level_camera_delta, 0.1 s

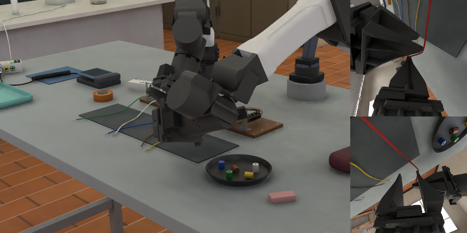R 5 426 1113, -31 79 -53, 49 -35 -80, 38. L -26 409 1084, -69 37 63, 5 88 -47, 1. Camera 1293, -1 33 94, 100 4 0

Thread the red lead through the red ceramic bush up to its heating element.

R500504498501499500501 L501503500500500499499
